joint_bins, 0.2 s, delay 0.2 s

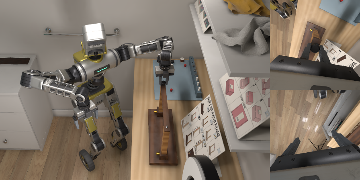R joints -24 129 35 113 -55 81 -140, 376 -275 288, 0 0 -100, 0 100 0, 110. L joints 114 52 -88 98 -72 108 -162, 424 251 324, 0 0 -100, 51 86 0, 29. Torso joints 403. Base. Camera 1310 -662 1437, -58 45 -68, 61 79 0

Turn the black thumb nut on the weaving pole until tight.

128 128 128 128 128 128 128 255 130 128 125 128 128 127 188 94 128 128 128 128
